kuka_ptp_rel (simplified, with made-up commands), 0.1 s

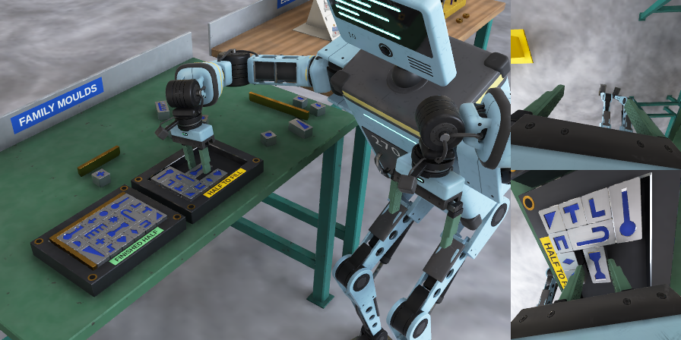R joints 104 62 -62 101 -86 99 23, 504 -345 59, -5 18 -98, 25 -95 -18, 43. L joints 7 130 47 104 128 -94 40, 443 315 275, 0 0 -100, 0 -100 0, 110. Torso joints 328. Base. Camera 1199 830 997, -49 -66 -57, -80 60 0

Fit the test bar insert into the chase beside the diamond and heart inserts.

R: PTP_REL {A1 -0.05, A2 -0.35, A3 -0.03, A4 0.43, A5 -0.08, A6 -0.09, A7 0.73}
R: GRIP(42.5)
